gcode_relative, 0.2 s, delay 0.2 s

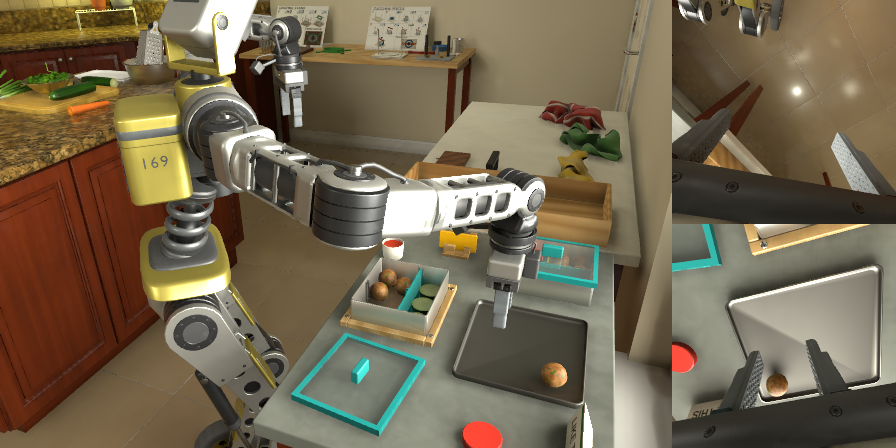R 426 -443 99, 0 1 -100, 67 74 0, 47. L 274 296 250, 0 0 -100, 0 100 0, 110. Base. Camera -46 -1061 637, 27 85 -45, 95 -32 -4

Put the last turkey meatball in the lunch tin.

T1 G91 G1 X15.9 Y-31.1 Z-12.4
